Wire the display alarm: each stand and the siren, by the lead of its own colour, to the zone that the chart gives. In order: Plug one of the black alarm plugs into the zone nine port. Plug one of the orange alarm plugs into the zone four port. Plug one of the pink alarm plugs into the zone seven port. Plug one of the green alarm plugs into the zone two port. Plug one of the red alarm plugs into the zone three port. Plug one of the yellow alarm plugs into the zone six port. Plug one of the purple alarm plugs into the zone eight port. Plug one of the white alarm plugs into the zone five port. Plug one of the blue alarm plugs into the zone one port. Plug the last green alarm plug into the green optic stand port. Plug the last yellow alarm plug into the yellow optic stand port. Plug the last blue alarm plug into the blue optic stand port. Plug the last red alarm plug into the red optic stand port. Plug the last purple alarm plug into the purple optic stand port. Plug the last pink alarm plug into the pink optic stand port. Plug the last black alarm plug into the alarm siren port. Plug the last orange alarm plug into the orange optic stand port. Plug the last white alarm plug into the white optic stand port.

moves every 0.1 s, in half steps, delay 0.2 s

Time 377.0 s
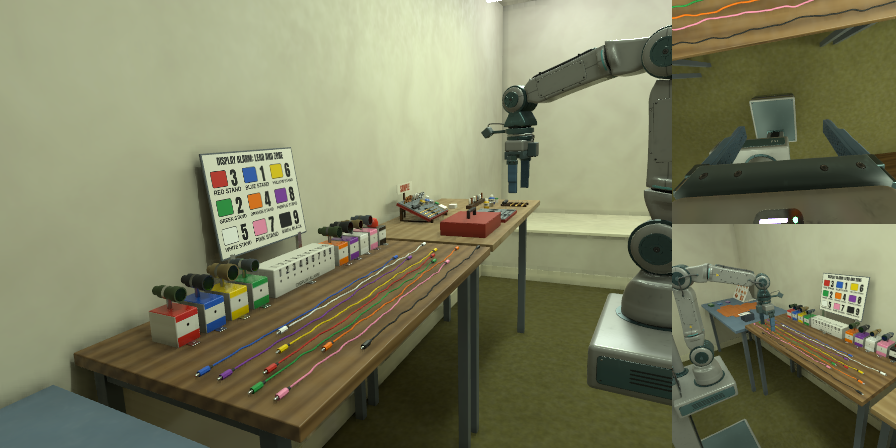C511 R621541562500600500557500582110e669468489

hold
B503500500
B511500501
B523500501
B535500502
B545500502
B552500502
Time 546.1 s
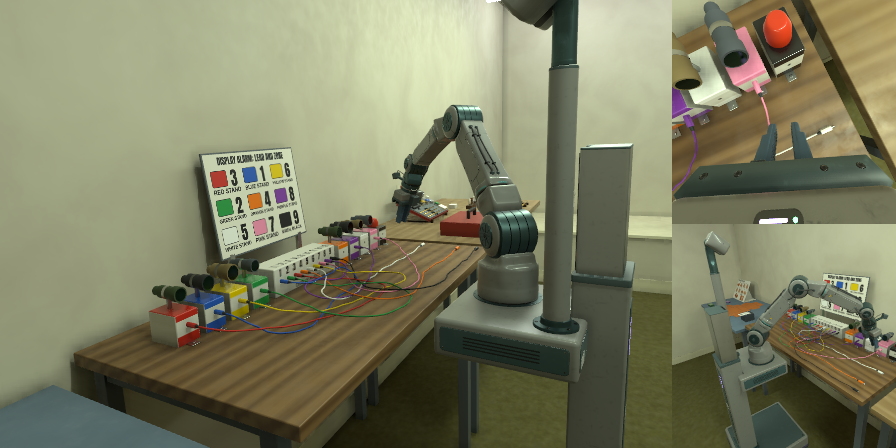C511 R562582692479593530582500558020e594493596

R586502478502550501500
R586502478503550499500
R586504478503550499500
R587504479503548499500
R590502478501548498500
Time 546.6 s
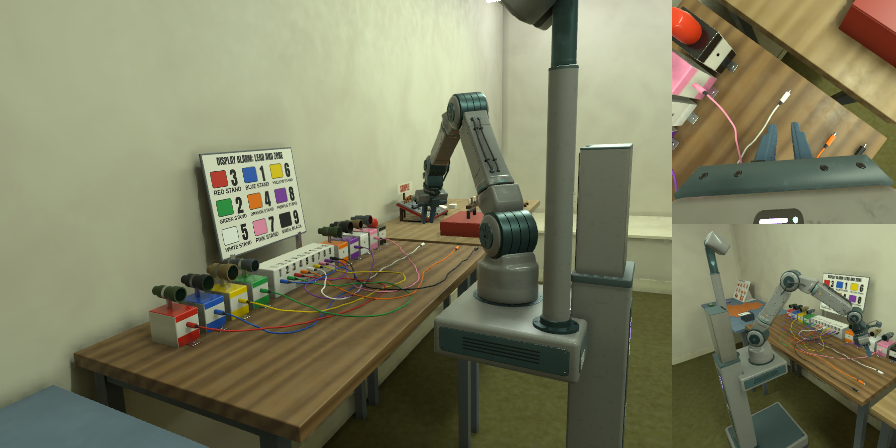C511 R586583686494592538599500514020e594486587

R595506475500550500500
R599516475503550499500
R595530475503546499500
R581546479501540498500
R562548485501528498500
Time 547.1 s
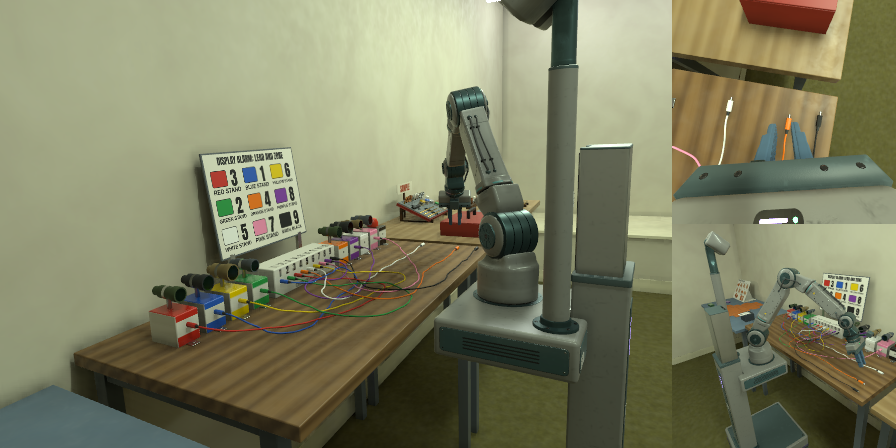C511 R608585681510592538596501473020e592484584

R537540489501516498500
R521526494
R510516497
R505510498
hold
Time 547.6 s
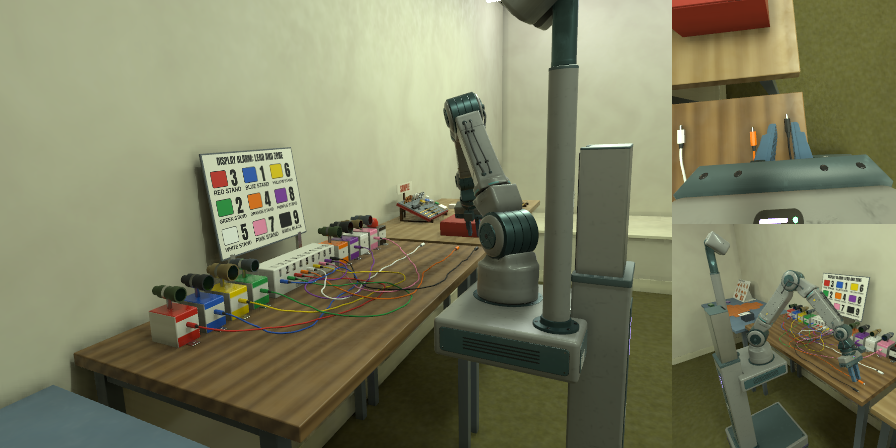C511 R625596676521591535585500448020e592488590

hold
hold
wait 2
R502520501
R503542503
R503552503
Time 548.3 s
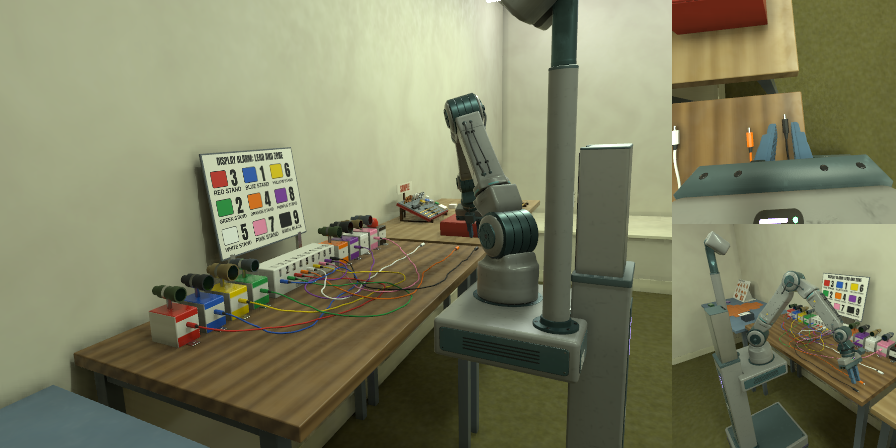C511 R626597676521591535585500448020e592488590

R502546501499500502500
R501532498
R500518500
hold
R500502500
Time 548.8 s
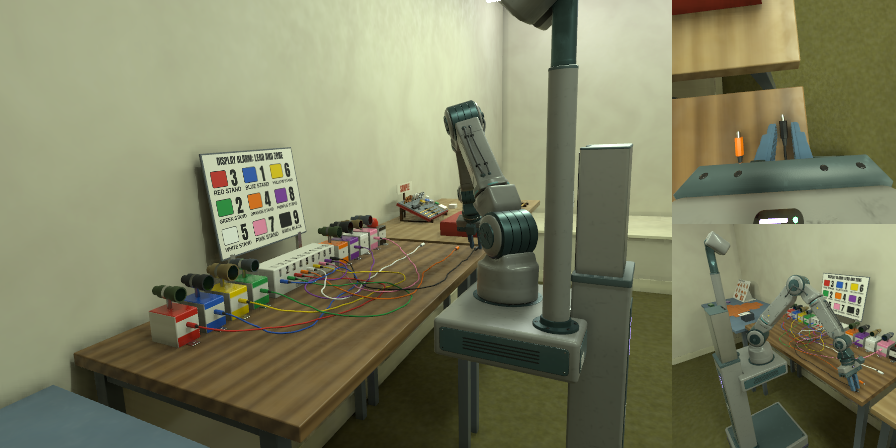C511 R627608676521591535585500448020e594493596

hold
hold
hold
R500502500500500500480
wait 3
R499490502
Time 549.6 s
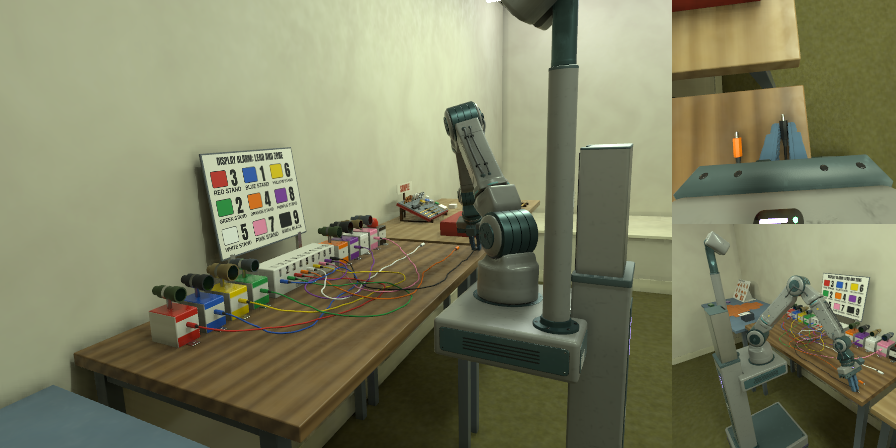C511 R627609676521591535585500448010e594493597

R499472502
R495442502500496500500
R485414506500486500500
R464416517500472500500
R437444531500458500500
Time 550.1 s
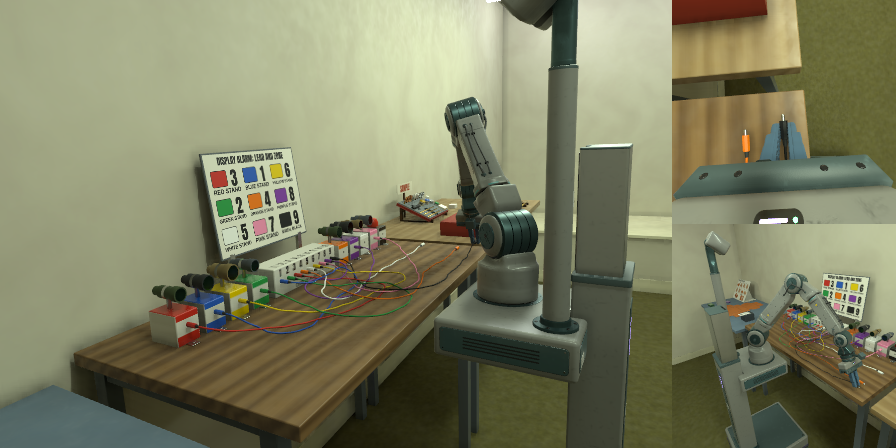C511 R626603677520591535586500449010e594491593

R418474542500452500500
R416492541500450500500
R419500540500448500500
R424502537500448500500
R426502536499450502500
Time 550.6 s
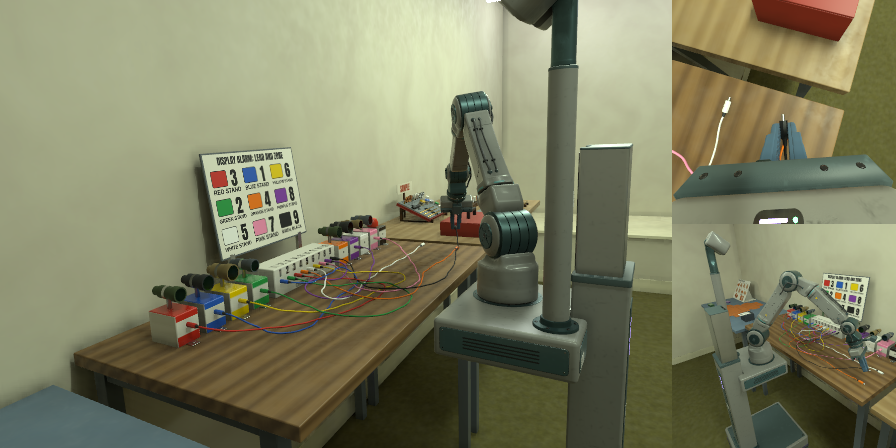C511 R607590686505591540599500489010e597487589

R426500536501450503500
R426500536501448503500
R426502536500448500500
R426502536500450500500
R424502537500450500500
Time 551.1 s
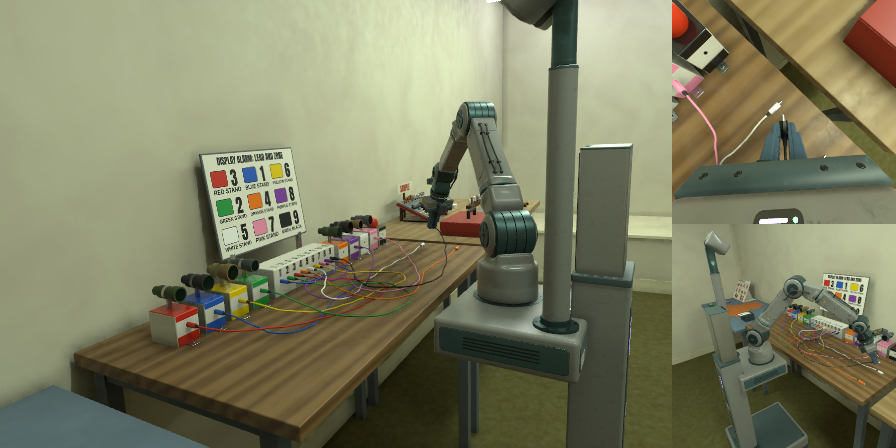C511 R587590696485591537593500536010e603492596

R421506541499448502500
R416512543499448502500
R415522545502454501500
R417530546502460501500
R432532538502472501500
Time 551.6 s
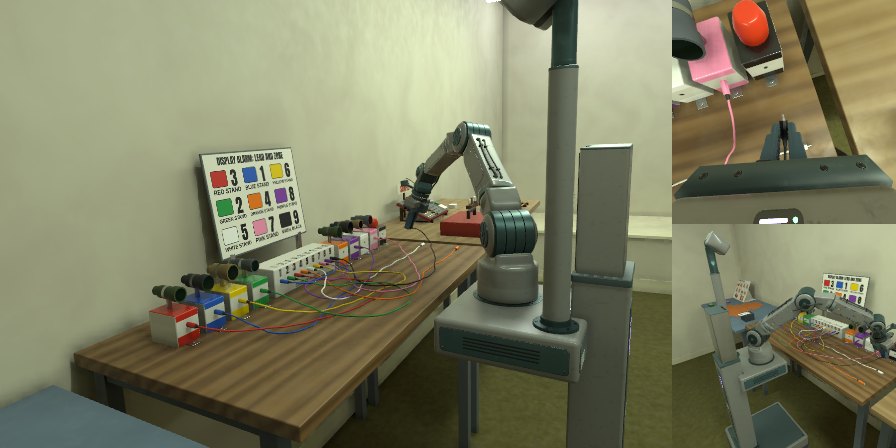C511 R566592707470592526566501576010e604507609

R453526526
R471516516502498501500
R484510509
R494506506500500500500
hold
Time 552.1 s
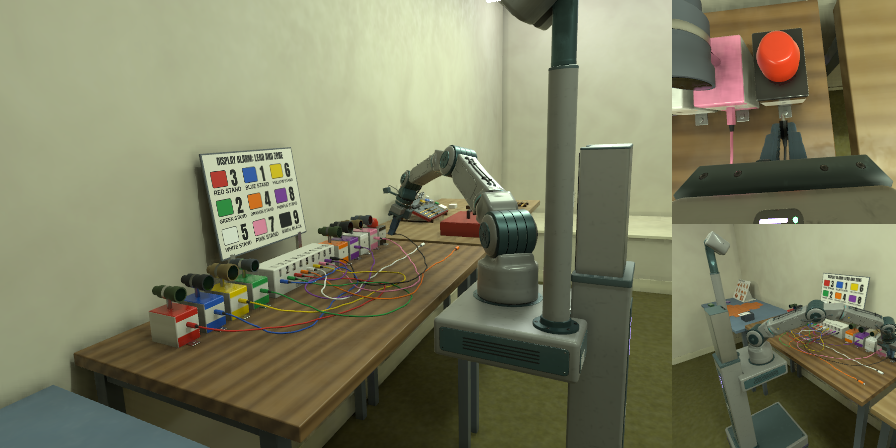C511 R551599715465591521552500585010e596524620

hold
hold
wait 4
R494500504
R489500509
R486500510
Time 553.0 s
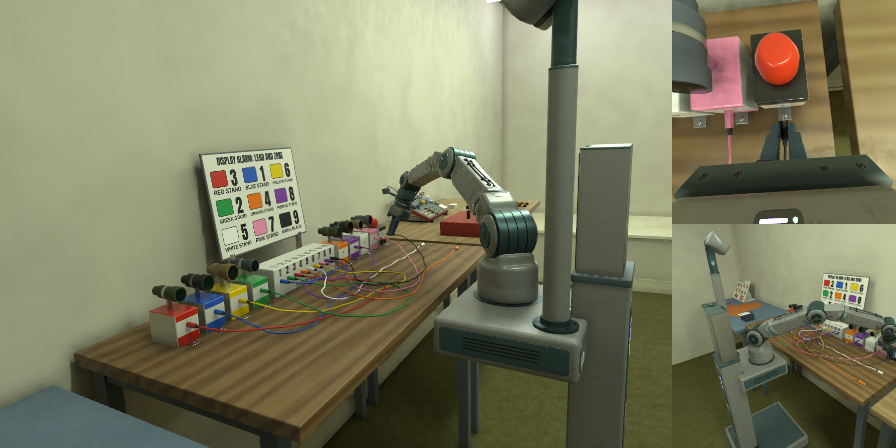C511 R551599715465591521552500585010e595526620

R487500508
R487500508
R485500507
R484500509
R483500511
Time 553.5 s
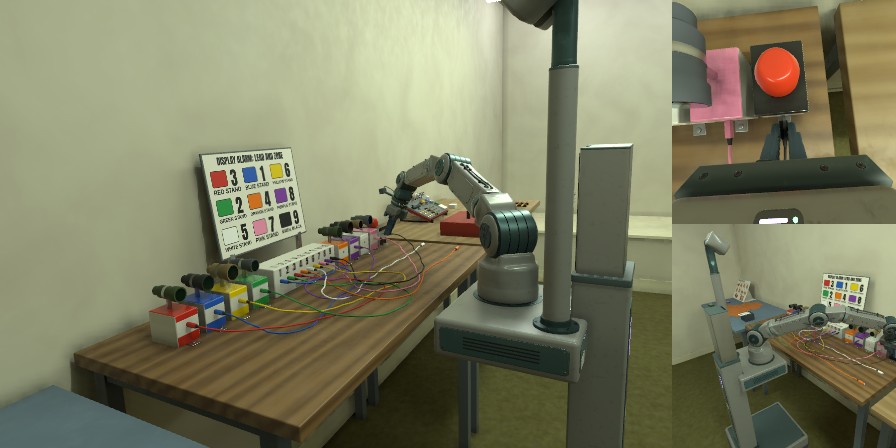C511 R548599717466592521552500585010e592530622

R483500511
R483500511
R486500510
hold
hold
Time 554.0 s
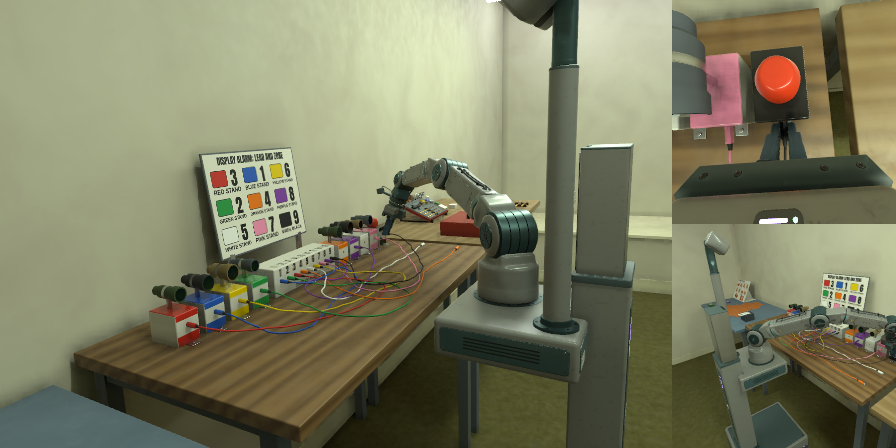C511 R546599718466592520552500586010e590534623

hold
R494500504
R497500501
R500500500
R501500498
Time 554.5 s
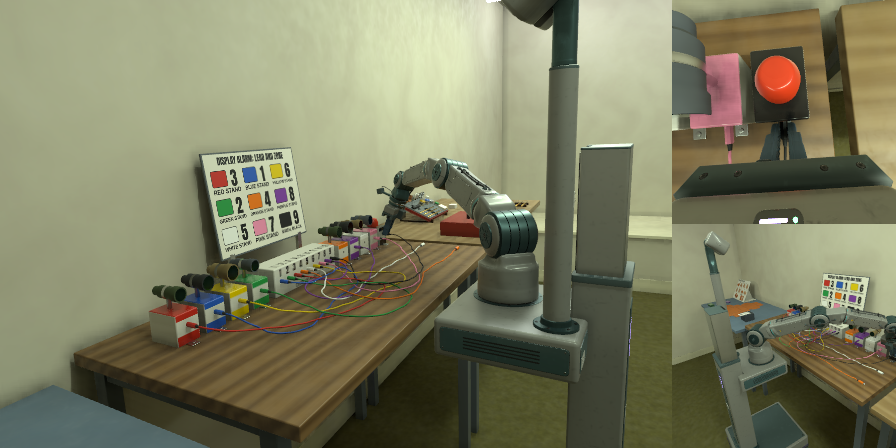C511 R546599718466592520552500586010e590534623

R501500498
R503500499
hold
hold
R503500499500500500510
hold
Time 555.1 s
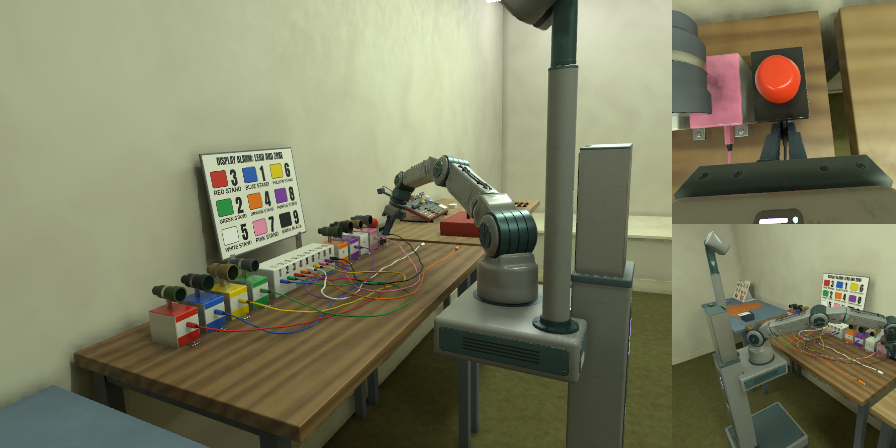C511 R546599718465591521552500585010e591532622

hold
hold
R503488497
R511470493
R522448484500510500500
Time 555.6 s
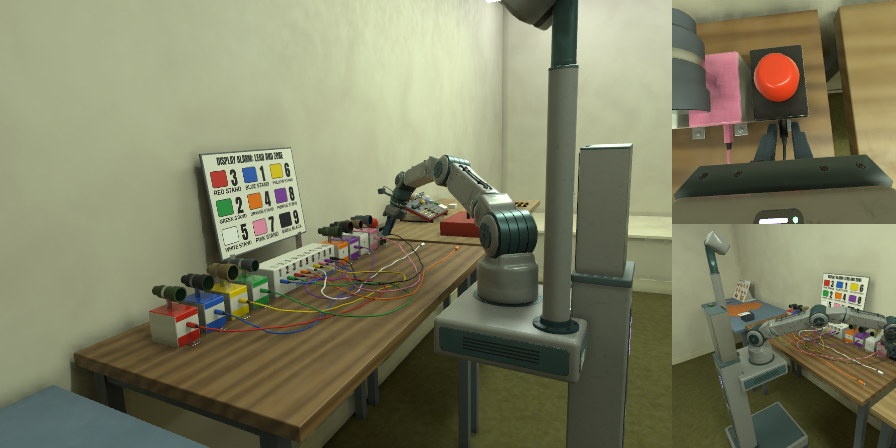C511 R547599718465591521552500585020e592532622

R541432474498530499500
R557432464499544497500
R569452458499550497500
R572476457496552499500
R569490458496552499500
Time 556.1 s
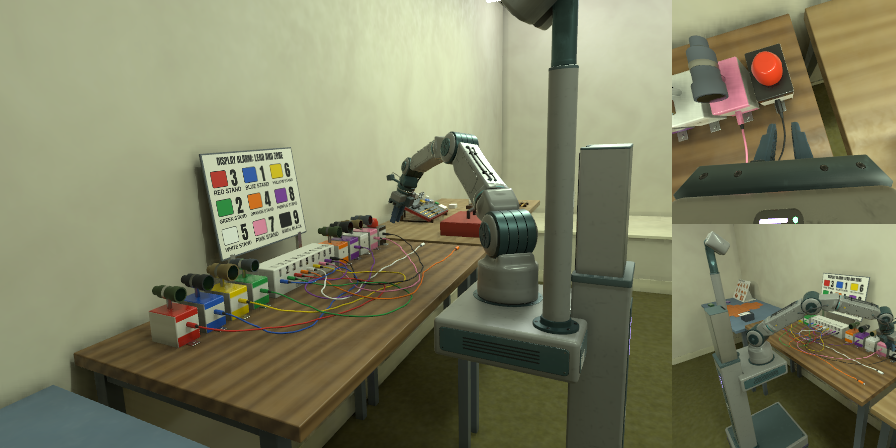C511 R557584712472592528571500571020e595514614

R567498459499552497500
R567504459499552497500
R566504461496552499500
R565504463496552499500
R564504461496552499500
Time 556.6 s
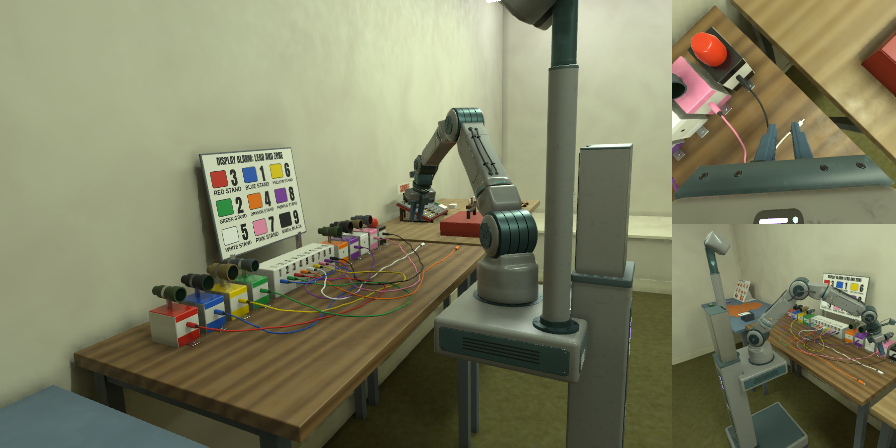C511 R576583701489592537596500528020e595496600

R565504459496552499500
R567508457498552499500
R571514459498552499500
R571526459496550499500e492494491
R566542461496546499500
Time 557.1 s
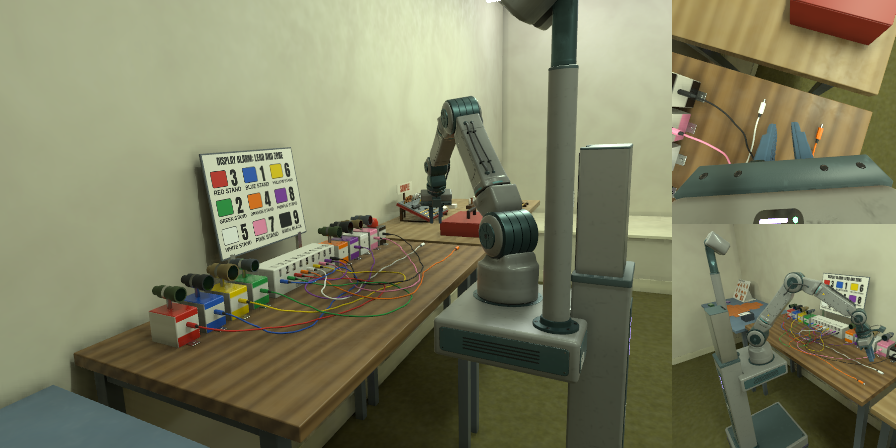C511 R594585690507593535598501480020e591489591

R553548469498536499500
R533542477500522500500
R520530486500512500500
R511518493
R505510498
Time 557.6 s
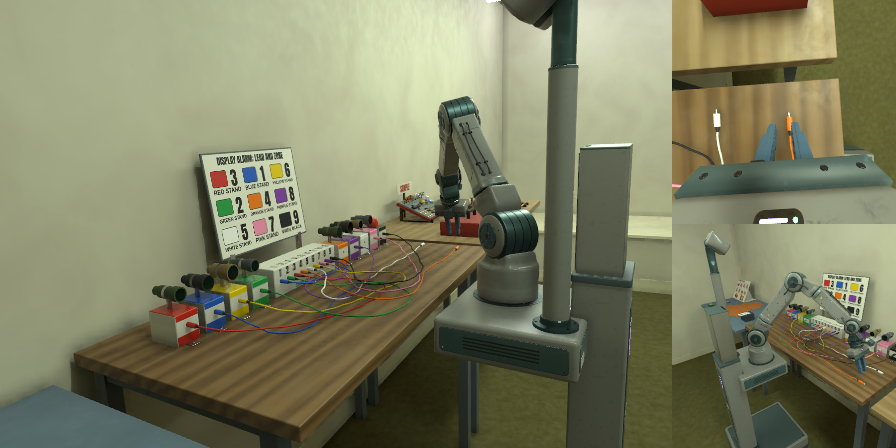C511 R607594682517594530587500450020e589490591

hold
hold
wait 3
R500522500
R502544501
R501552503498498499500
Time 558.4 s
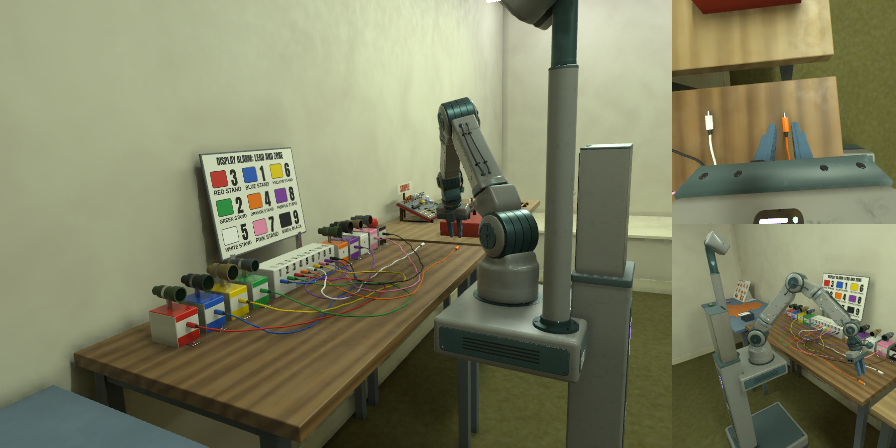C511 R609597681518594530586500448020e589490592

R502546501
R500534500
R500520500
hold
hold
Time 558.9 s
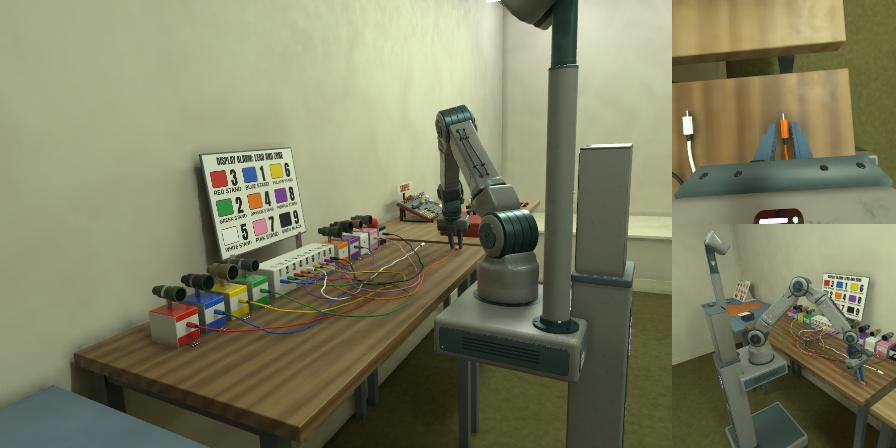C511 R609608681518594529586500449020e588496598

hold
hold
hold
R500502500500500500480
hold
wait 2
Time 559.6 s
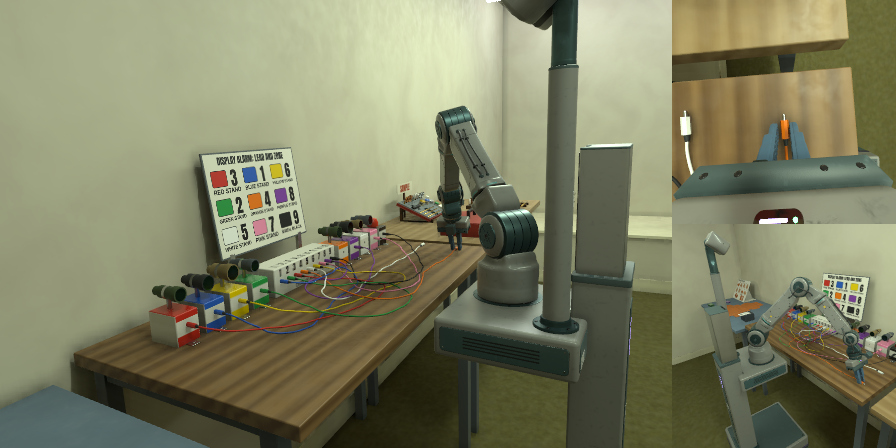C511 R609609681517594529586500449011e588496598

R503490499
R501470498
R492438497500496500500
R479410493500490500500
R454414480500480500500
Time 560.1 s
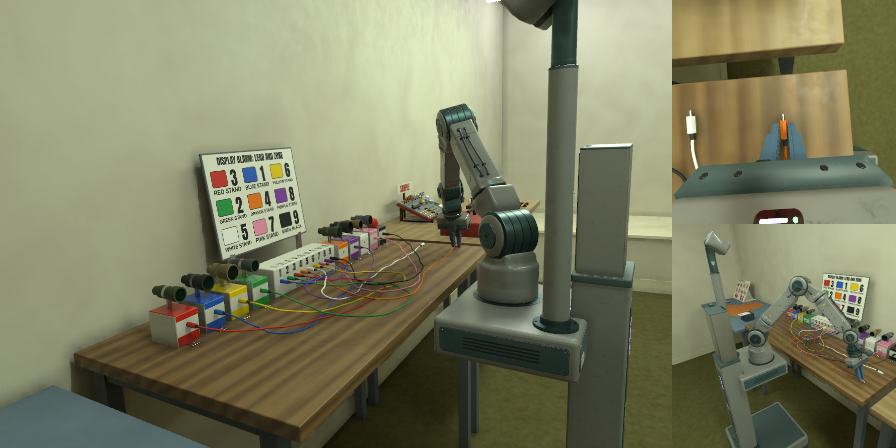C511 R609605681517594529586500449011e588495597

R416446461500464500500
R391480448500452500500
R389496447500448500500
R395500449497448501500
R398502451497448501500
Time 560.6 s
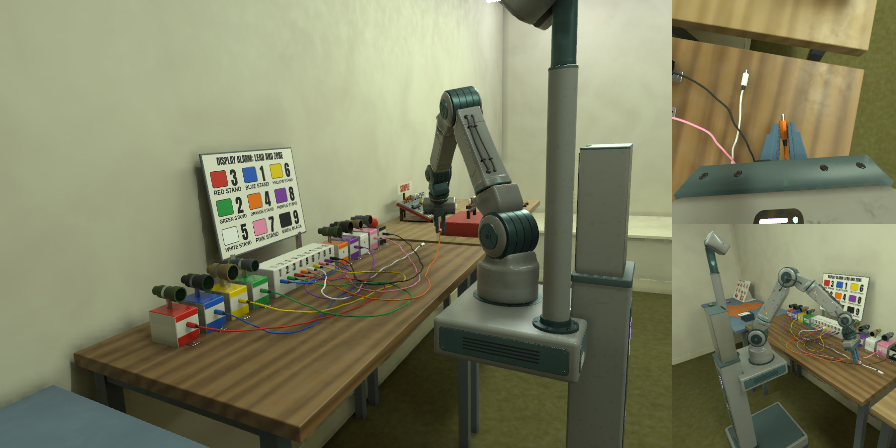C511 R589590672508594534597500478011e588483582

R400500453500446500500
R404502454500446500500
R405502455499446502500
R405502455499446502500
R402500452499446502500
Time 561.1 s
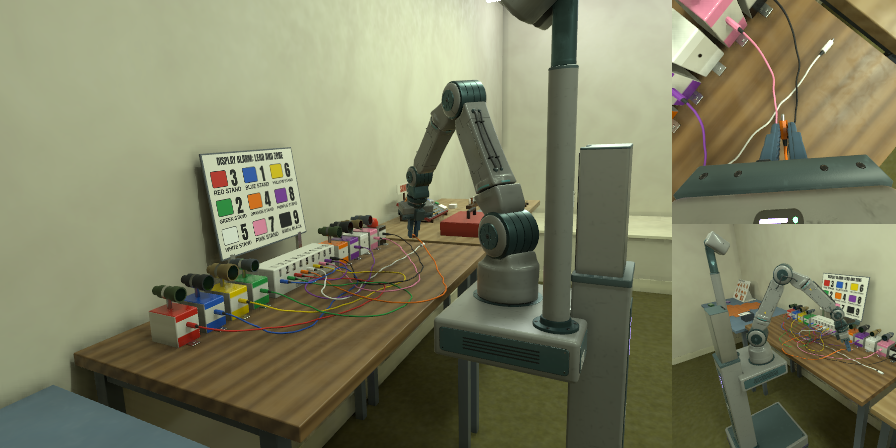C511 R562590659491594533596499527011e588479575

R398500451499448502500
R393504453500448500500
R386508457500448500500
R384518469498452499500
R391530490499462502500
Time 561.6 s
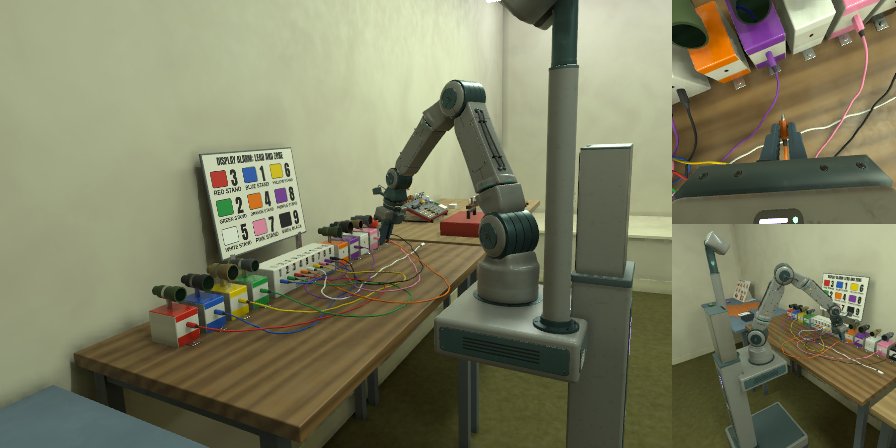C511 R534591646477594525571499570011e587480575

R413536508499476502500
R442530516500488500500
R466520514
R482512509
R494506506
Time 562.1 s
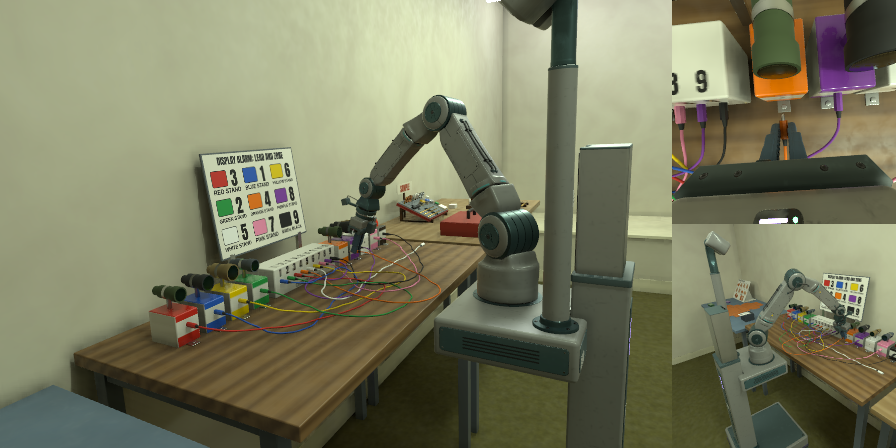C511 R511598646471594517551500586011e578488585

hold
hold
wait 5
R494498504
R489498509
R486500510
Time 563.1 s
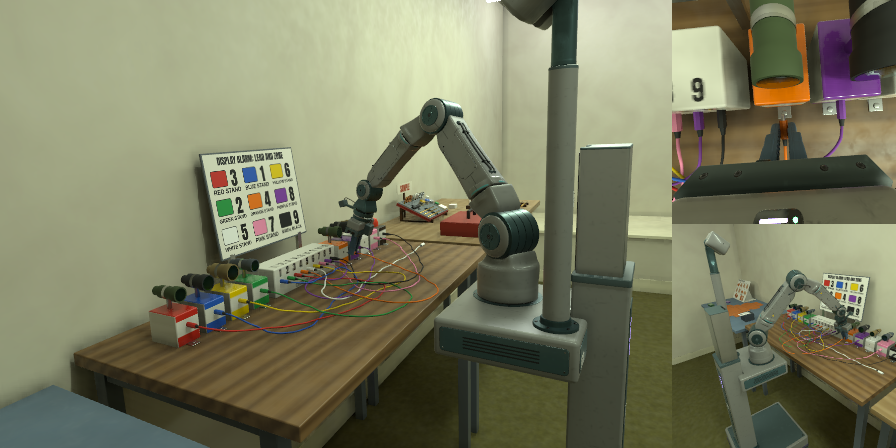C511 R510600647471594517551500586011e576490587

R486500510
R487500508
R485500507
R484500509
R482500511
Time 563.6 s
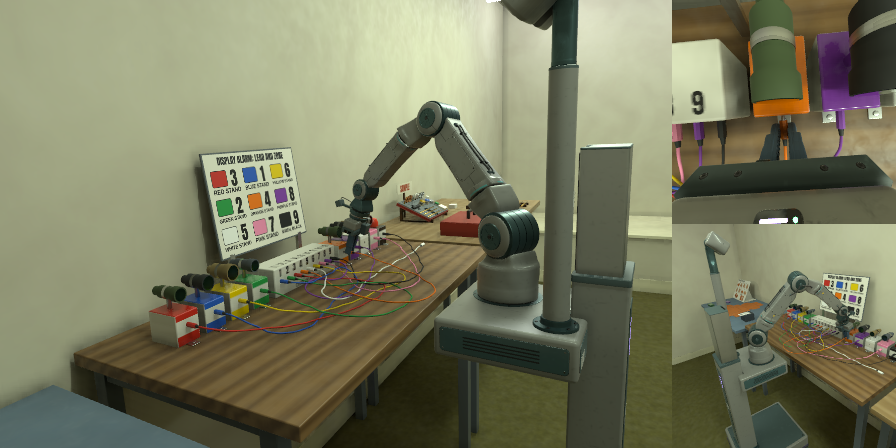C511 R507599649472594517551500586011e573492589

R482500511
R482500511
hold
hold
R492500506
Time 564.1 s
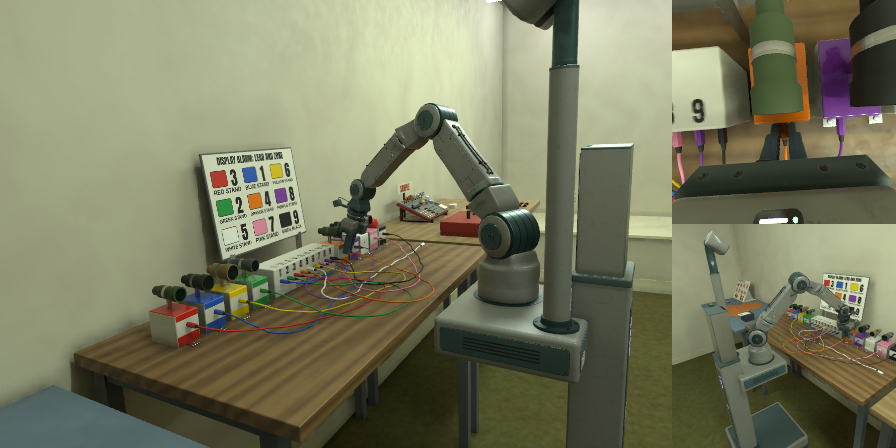C511 R505599650473595516551500586011e572493589

R497500501
R500500500
R503500499501500503500
hold
hold
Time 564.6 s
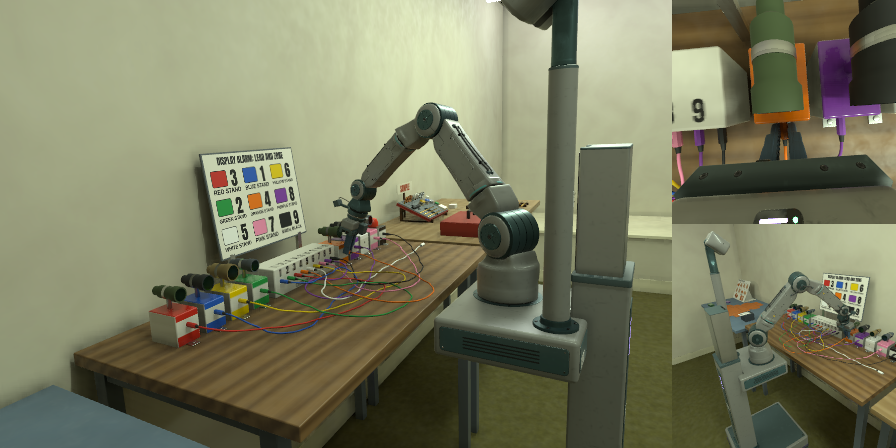C511 R505599650472594517551500586011e573493589

R503498499500500500510
R503498499500500500509
R503496499
R508484496
R517464493500502500500
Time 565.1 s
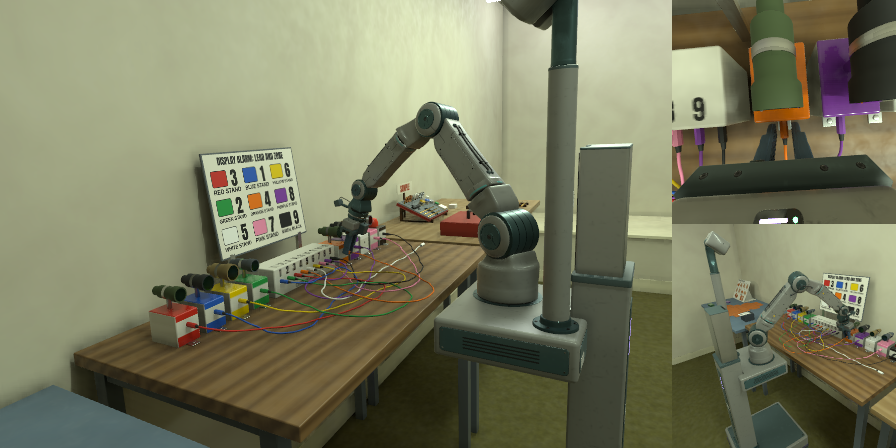C511 R505599650471594518551500586020e573492589

R534438493500514500500
R553424499500528500500
R571438522500538500500
R583464549500546500500
R584488564500550500500
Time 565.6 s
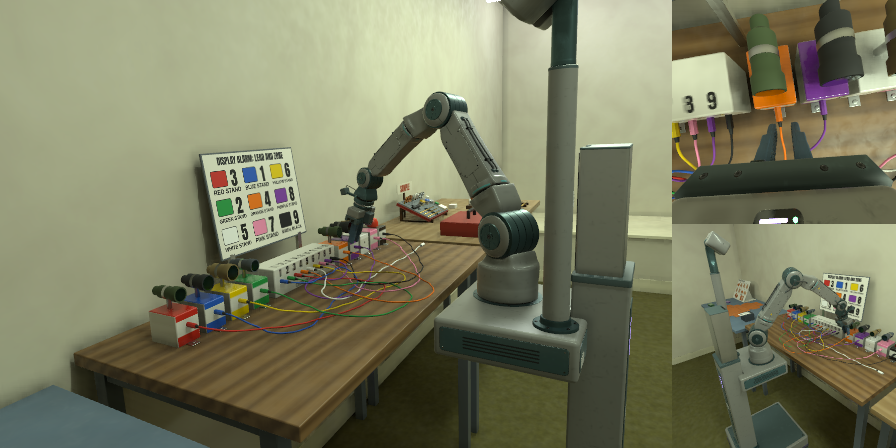C511 R513587649473594521560500580020e578485581

R577498564500550500500
R574502561500550500500
R572504562500550500500e496512518
R569504559501550498500e493514521
R569502559501550498500e488516521
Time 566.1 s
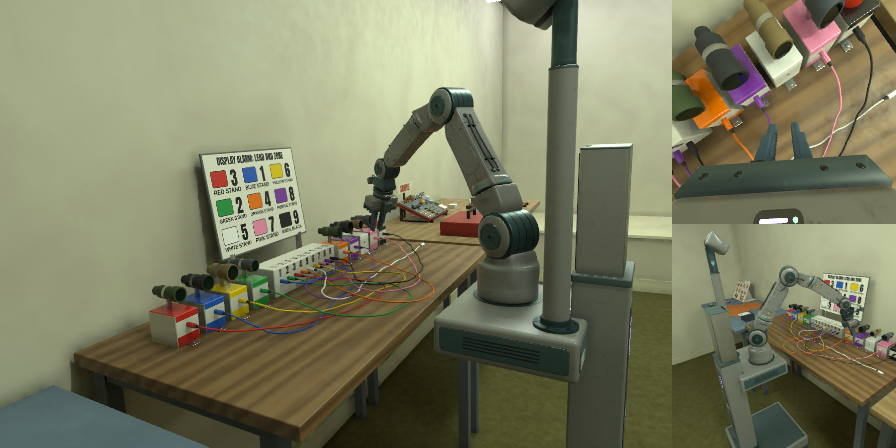C511 R534583664484594530589500545020e580483579

R567502559500550500500
R569504559500550500500
R572504562503550499500
R574504563503550499500
R579510567500550500500
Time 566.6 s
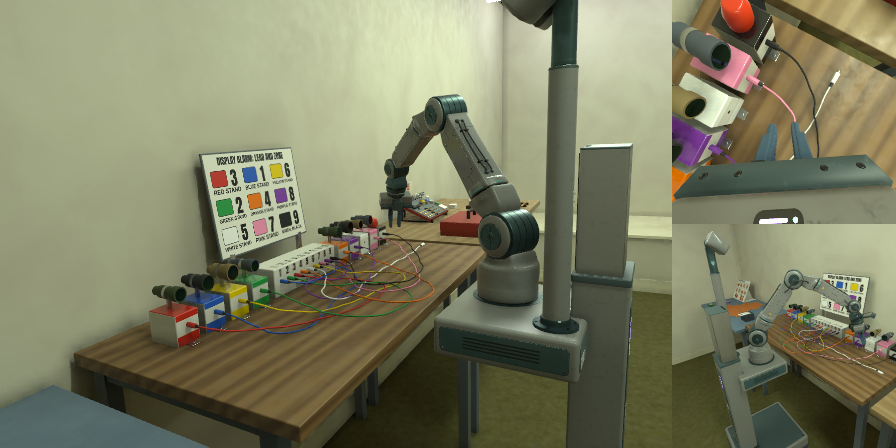C511 R553584680500594534600500500020e578488586

R581520568500548500500
R572538561501542498500
R560548548501534498500
R542544531502522501500
R526534517502510501500
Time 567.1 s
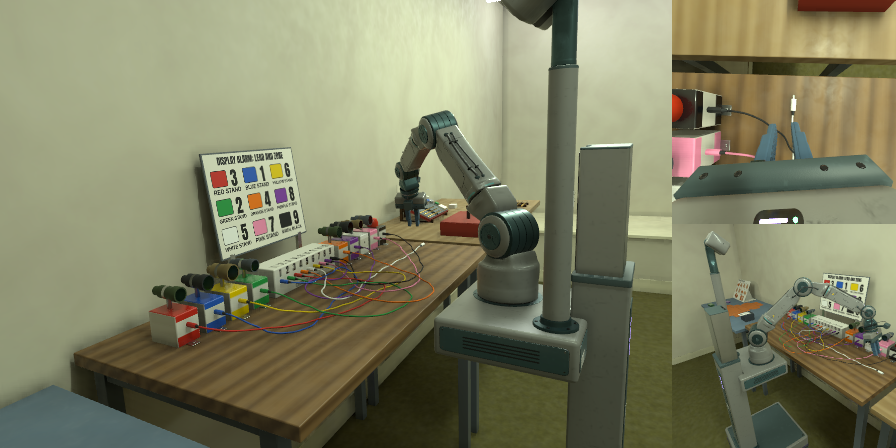C511 R574588697515594531590500456020e575500598

R512520508
R504512506
R502506501500500500500
R500502500
R500500500
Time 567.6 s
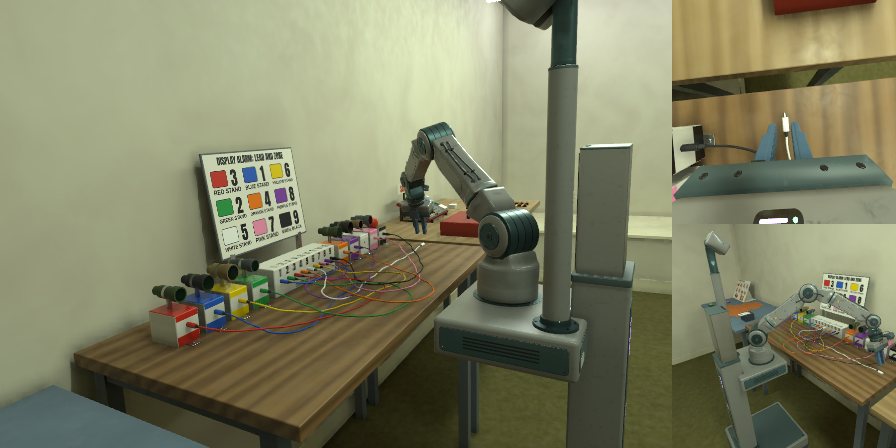C511 R580597703518594530585500447020e576507604

hold
hold
hold
R500522500
R503544499
R503552499
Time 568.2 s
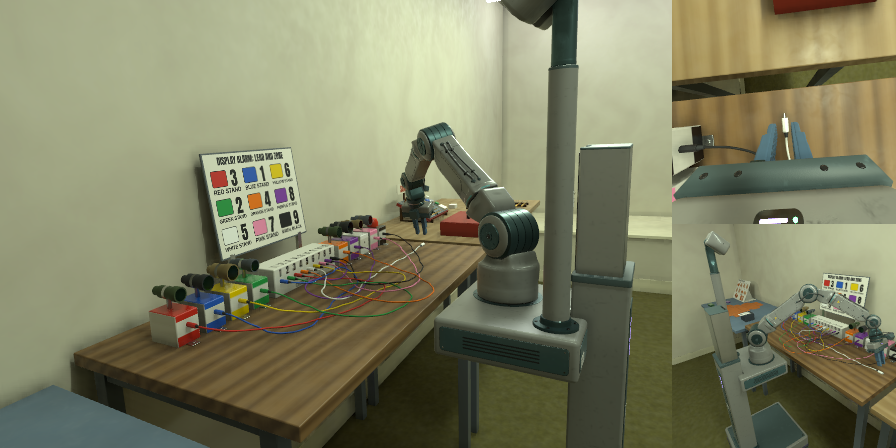C511 R581597703518594530585500447020e576507605

R502544501
R500532500
R500520500
R498508499
hold
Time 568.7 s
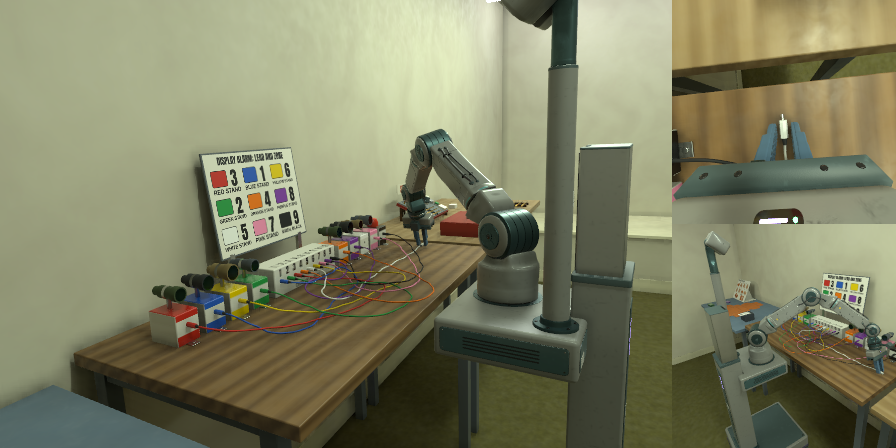C511 R581609703518594529585500447020e575512608

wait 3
R500502500498500499480
hold
R500502500500500500500
hold
R500490500
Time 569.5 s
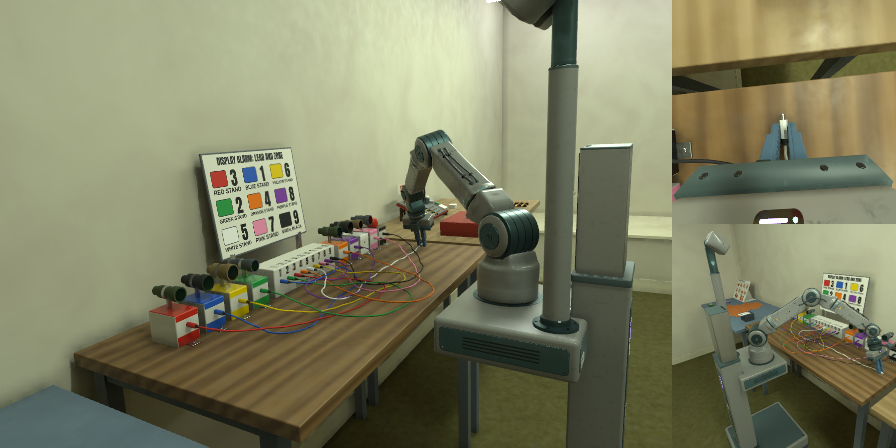C511 R581609703518594529585500447010e574512608

R500468500
R499440497500490500500
R492420493500474500500
R478422484499460502500
R462444470499450502500
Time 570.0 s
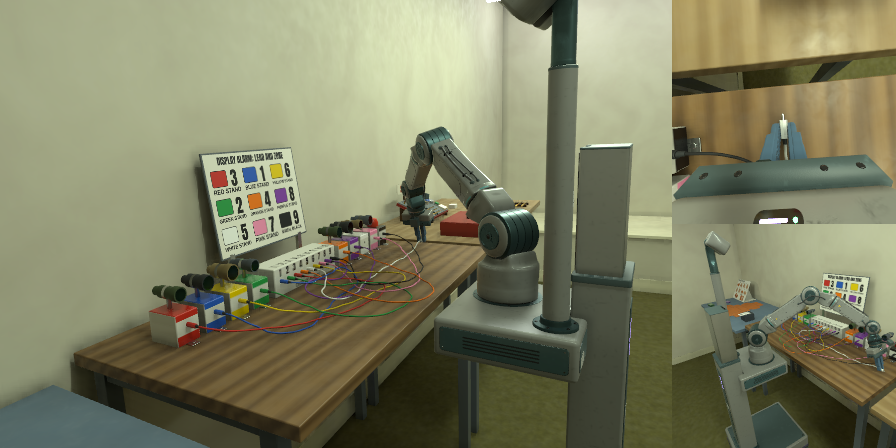C511 R581603702518594530586500450010e576509606

R452470462500446500500
R446488460500446500500
R446498460498446499500
R448502461498446499500
R448502461499446502500
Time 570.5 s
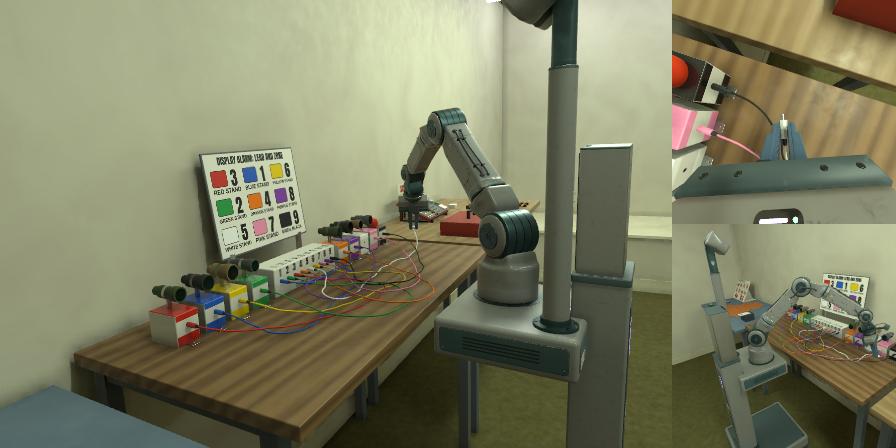C511 R570590695503594535600500492010e583496597

R448502461499446502500
R450502462500446500500
R447502463500446500500
R442506465499446502500
R436512470499446502500
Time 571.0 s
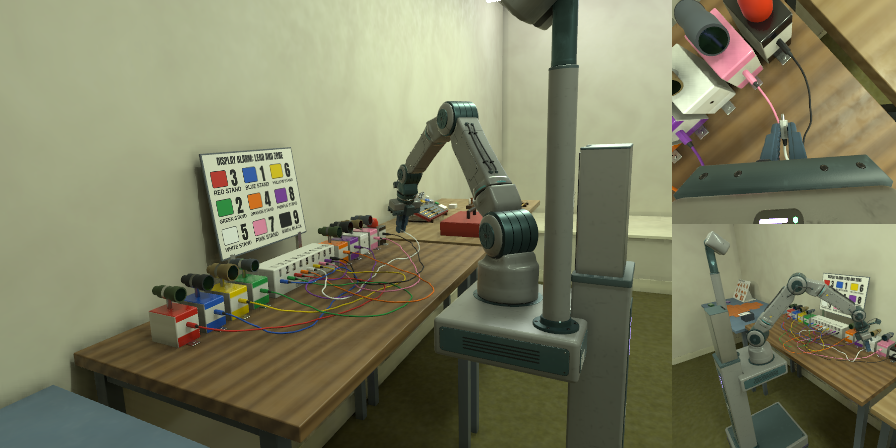C511 R556590684486594531591500542010e589491594

R432520481500448500500
R429528497500452500500
R438530508498464499500
R453528514499480502500
R468520512499492502500
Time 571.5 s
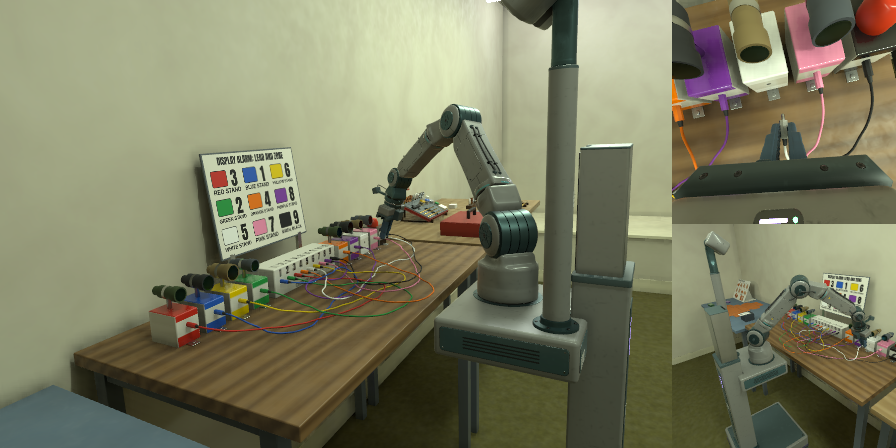C511 R538594678473594521560500580010e592496599

R482512509500498500500
R490506505
hold
R500500500502500501500
R502498501
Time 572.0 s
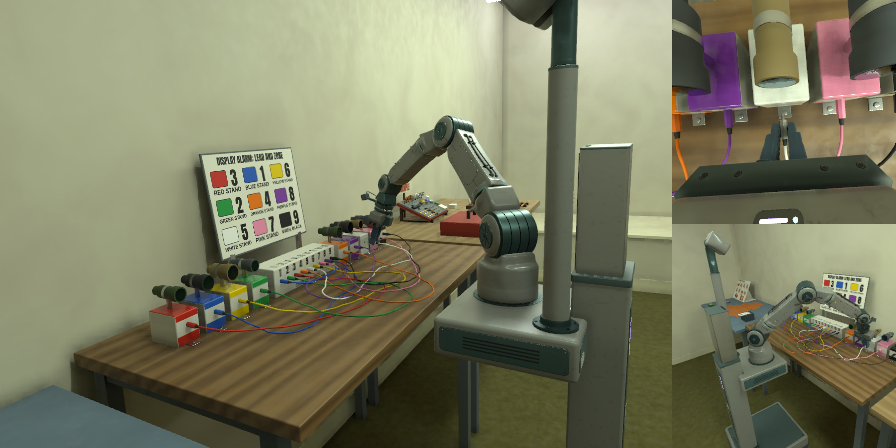C511 R530600681471594517552500586010e588502605

hold
hold
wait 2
R494500504
R490500509
R488500511
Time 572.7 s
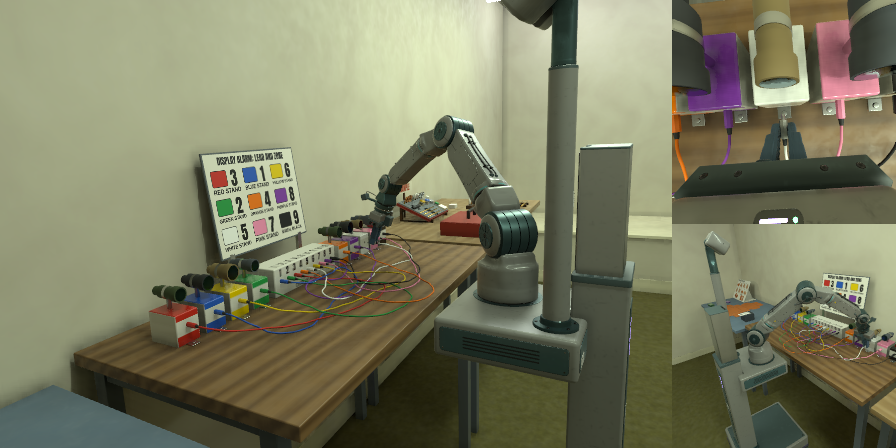C511 R530599681471594518552500586010e588502604

R487500508
R485500507
R485500507
R484500509
R483500511
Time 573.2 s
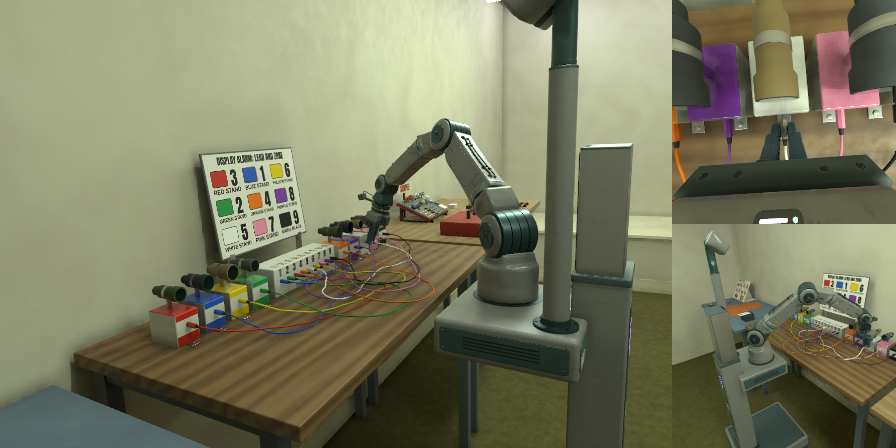C511 R528599683471594518552500586010e586505606

R483500511
R483500511
R489500509
hold
hold
